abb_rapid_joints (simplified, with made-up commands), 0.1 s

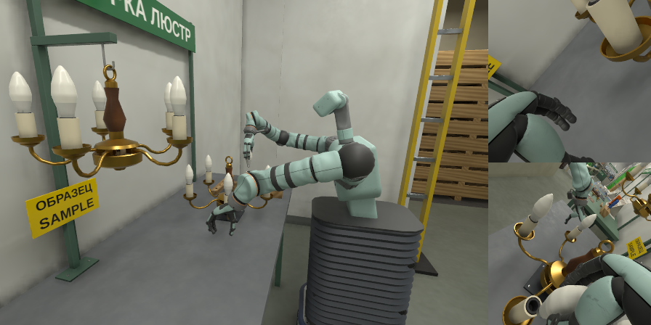R joints 100 39 -48 84 130 -96 12, 527 27 242, -1 0 -100, 8 100 0, 28, tips 13 17 104, 20 58 105, 5 58 105. L joints 47 113 -51 107 104 -37 30, 498 483 85, 0 -1 -100, -100 0 0, 45, tips 12 -10 104, 20 -68 105, 6 -68 105. Torso joints 154. Base. Camera 248 1171 498, 25 -94 -24, -97 -26 2
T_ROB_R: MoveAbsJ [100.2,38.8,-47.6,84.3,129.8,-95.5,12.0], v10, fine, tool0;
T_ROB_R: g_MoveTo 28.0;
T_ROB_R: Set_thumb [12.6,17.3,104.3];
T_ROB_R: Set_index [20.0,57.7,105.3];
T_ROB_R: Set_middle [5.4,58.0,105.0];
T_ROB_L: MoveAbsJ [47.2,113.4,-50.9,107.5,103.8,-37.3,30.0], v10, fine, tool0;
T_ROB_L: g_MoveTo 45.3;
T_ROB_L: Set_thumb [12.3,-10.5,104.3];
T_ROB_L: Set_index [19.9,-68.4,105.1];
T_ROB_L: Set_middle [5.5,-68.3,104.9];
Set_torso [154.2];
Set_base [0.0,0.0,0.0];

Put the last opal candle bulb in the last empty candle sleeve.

T_ROB_R: MoveAbsJ [100.1,37.2,-47.4,84.3,130.2,-95.4,10.8], v100, fine, tool0;
T_ROB_R: g_MoveTo 13.0;
T_ROB_R: Set_thumb [13.7,32.6,101.2];
T_ROB_R: Set_index [19.0,50.8,104.2];
T_ROB_R: Set_middle [5.2,50.2,102.1];
T_ROB_L: Set_thumb [12.5,-11.1,104.2];
T_ROB_L: Set_index [19.9,-68.6,105.1];
T_ROB_L: Set_middle [5.5,-67.9,104.9];
Set_base [0.0,-0.2,0.0];
